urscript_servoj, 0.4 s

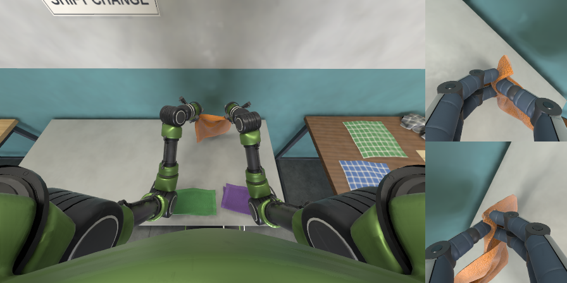R joints -14 5 125 8 -63 156, 593 -94 1071, 52 0 -86, -72 -54 -43, 0, tips 0 -14 144, 12 0 146, -12 1 145. L joints -12 8 124 23 -74 135, 593 88 1070, 49 -1 -87, 52 -81 29, 0, tips 0 8 144, 12 -5 146, -12 -5 146. Torso joints 668. Base. Head 0 60. Camera 100 0 1657, 50 0 -87, 0 -100 0
servoj([-0.2526, 0.0867, 2.1890, 0.1355, -1.0966, 2.7206]) # right
rq_move(255) # right
set_thumb([0.000, -0.014, 0.144]) # right
set_index([0.012, 0.000, 0.146]) # right
set_middle([-0.012, 0.001, 0.145]) # right
servoj([-0.2014, 0.1478, 2.1561, 0.3947, -1.2970, 2.3476]) # left
rq_move(255) # left
set_thumb([0.000, 0.008, 0.144]) # left
set_index([0.012, -0.005, 0.146]) # left
set_middle([-0.012, -0.005, 0.146]) # left
set_torso([0.668])
set_base([0.000, 0.000, 0.0000])
set_head([-0.0007, 1.0471])

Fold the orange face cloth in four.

servoj([-0.2631, 0.0799, 2.2084, 0.1026, -1.0873, 2.7515]) # right
set_thumb([0.000, 0.015, 0.127]) # right
set_index([0.012, -0.024, 0.131]) # right
set_middle([-0.012, -0.021, 0.132]) # right
servoj([-0.2040, 0.1442, 2.1751, 0.3907, -1.2964, 2.3470]) # left
set_thumb([0.000, -0.022, 0.123]) # left
set_index([0.012, 0.021, 0.131]) # left
set_middle([-0.012, 0.020, 0.131]) # left
